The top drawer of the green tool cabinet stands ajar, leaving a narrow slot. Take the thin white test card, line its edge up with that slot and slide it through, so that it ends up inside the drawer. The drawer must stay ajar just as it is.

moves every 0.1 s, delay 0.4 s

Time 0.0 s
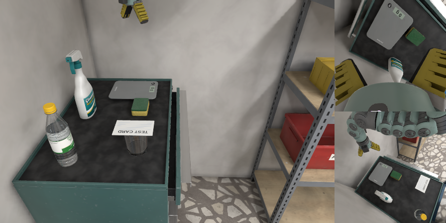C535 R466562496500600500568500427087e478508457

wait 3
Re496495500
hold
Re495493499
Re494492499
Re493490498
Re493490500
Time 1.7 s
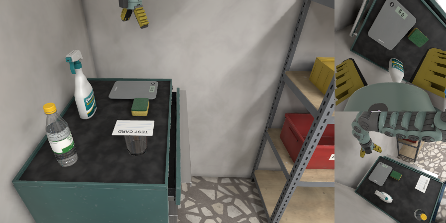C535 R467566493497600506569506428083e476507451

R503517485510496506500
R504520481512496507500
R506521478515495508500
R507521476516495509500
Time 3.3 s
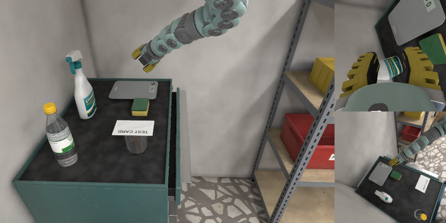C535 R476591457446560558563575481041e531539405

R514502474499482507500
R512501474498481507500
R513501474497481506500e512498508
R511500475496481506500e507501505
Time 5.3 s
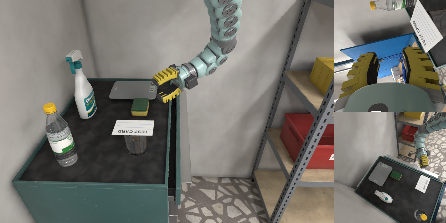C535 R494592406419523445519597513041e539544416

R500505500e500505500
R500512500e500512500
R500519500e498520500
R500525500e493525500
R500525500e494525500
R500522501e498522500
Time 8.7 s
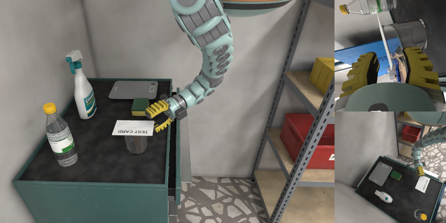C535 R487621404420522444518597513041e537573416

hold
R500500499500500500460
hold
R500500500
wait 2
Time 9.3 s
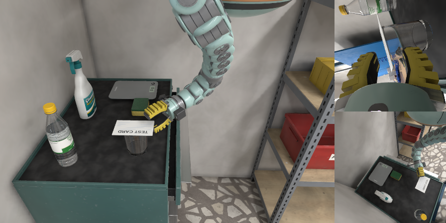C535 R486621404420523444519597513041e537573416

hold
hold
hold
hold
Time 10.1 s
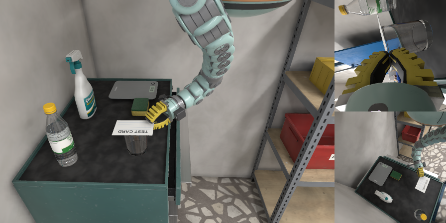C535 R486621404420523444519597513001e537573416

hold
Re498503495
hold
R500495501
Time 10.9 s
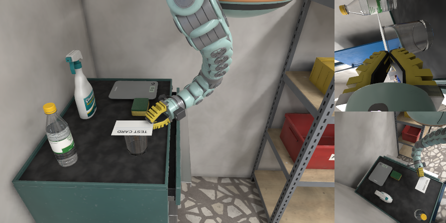C535 R486621404420522444518597513000e536574415

R504489496508496510500
R505495493511493513500
R506499492513492513500
R506502492514492512500
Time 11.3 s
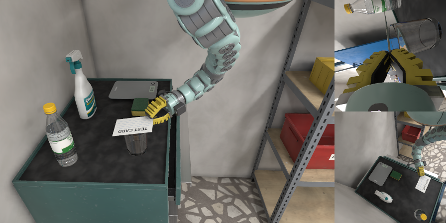C535 R486615403421523444518597513000e540569414

R507504492514491511500
R506505492514491510500
R507506492515491510500
R507506492515490510500
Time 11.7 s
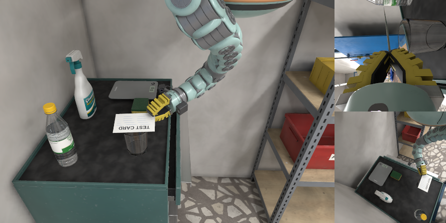C535 R488612401422519440502596528000e541568413

R506507493514490510500
R504507494514490509500
R504507495513490509500
R504506496513489509500
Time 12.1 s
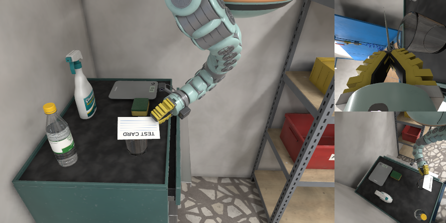C535 R490614398427521435483587547000e541569413

R503506497513488510500
R503505498512487510500
R503505499512487509500
R503504500511487509500
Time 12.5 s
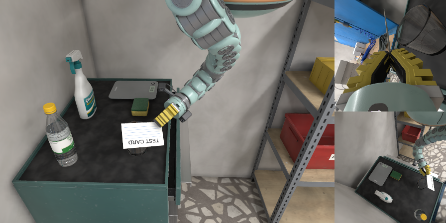C535 R493617395434525430465573559000e540569414

R504503501511487509500e491499504
R504502503510486509500
R504502504510485508500
R505502504510484507500
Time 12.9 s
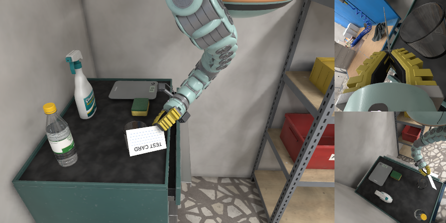C535 R494619394443530423445555562000e537569417

R505501504510485507500e492496506
R505500505509484507500e490497505
R505500507509484507500e490496505
R505501507509484506500e490495506
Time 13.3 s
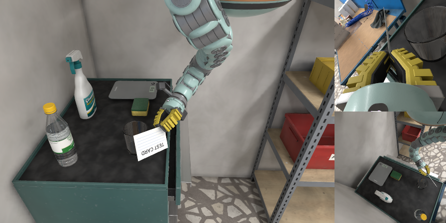C535 R496620395455536418427538557000e533568420

R505503507509484506500e491494505
R505504507510484505500e491495504
R505505506510484504500e492495502
R505505506510484504500e494493501
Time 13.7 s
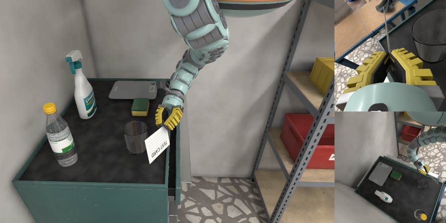C535 R498620397471543415412523542000e529565422

R505505506510484504500e495495500
R504503504507489503500e497497499
R501501501503495501500e498499499
hold
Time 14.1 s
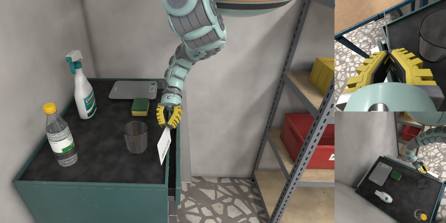C535 R500622400487554417403512523000e526563424

hold
R501506504503499504500
R502512508506498508500
R503519506
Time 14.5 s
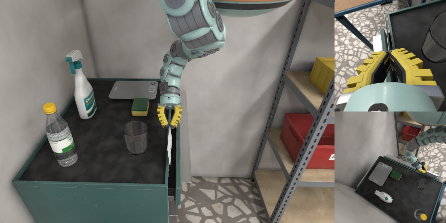C535 R501623401497562421401506508000e524562424

R502522502502500503500
R502523500
R503520500
R502513499
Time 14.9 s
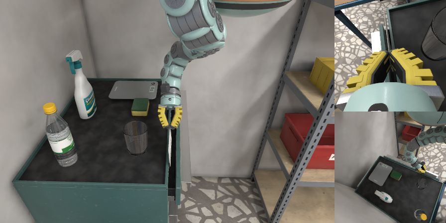C535 R502625403496564424400501507000e525562423

R502507499
R501503500
hold
R500500500
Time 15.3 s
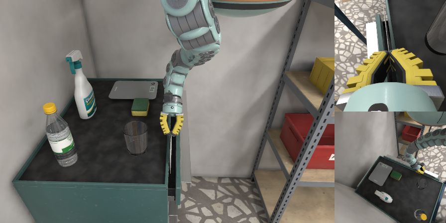C535 R503634404494565425400498507000e522568423

hold
R500500500500500500524
hold
hold
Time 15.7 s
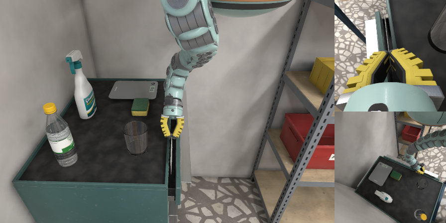C535 R503636404494566425400498506000e521570423

hold
hold
hold
hold
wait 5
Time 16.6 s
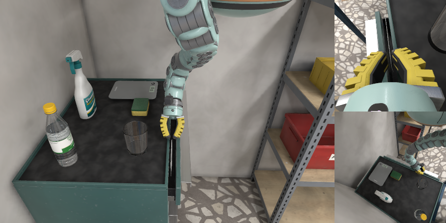C535 R503636404494566425400498506014e521570423

R500498500
R499490500
R498481502
R498469508
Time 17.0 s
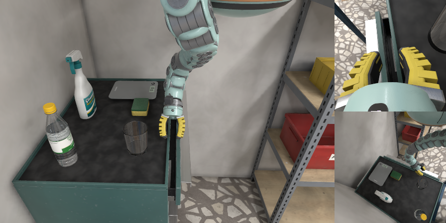C535 R503636404494566425400498506032e521570423

R497462514e506477504
R497464516e503484501
R497471515e502492498
R499475514e502495499
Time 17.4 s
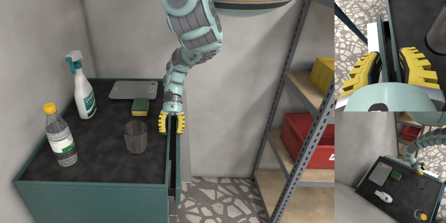C535 R503631404494566425400498506032e523567423

R500481511e501496501
R501491506e500498502
R500498501e499500501
Re499501500
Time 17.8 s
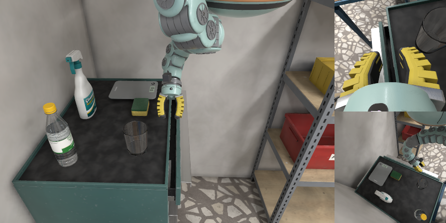C535 R502617410494566425400498506032e525559424

hold
hold
hold
hold
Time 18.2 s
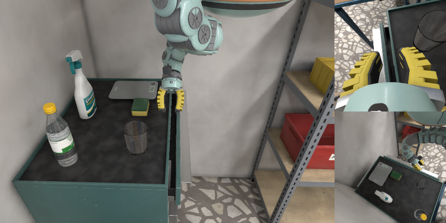C535 R502613412494566425400498506032e526558424

hold
hold
hold
hold
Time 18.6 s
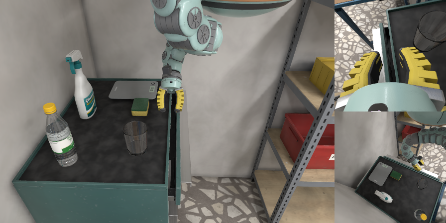C535 R502613412494566425400498507032e526558424

hold
hold
hold
hold
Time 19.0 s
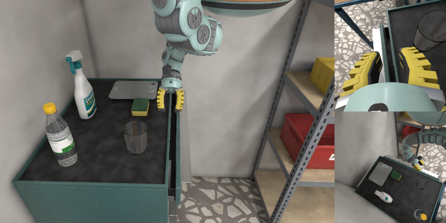C535 R502613412494566425400498507032e526558424

done
